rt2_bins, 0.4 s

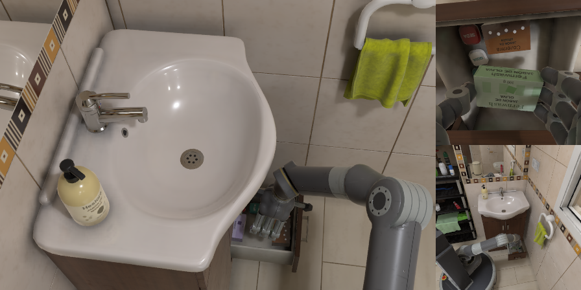R 616 -226 207, 19 11 -98, -61 79 -3, 85, tips 0 -56 176, 30 52 178, 0 52 178, -30 51 178. Camera 94 256 1709, 46 -29 -84, -59 -80 -5

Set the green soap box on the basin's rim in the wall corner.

0 114 115 200 131 126 121 137 128 128 128 128 128 128 128 128 128 128 128 128
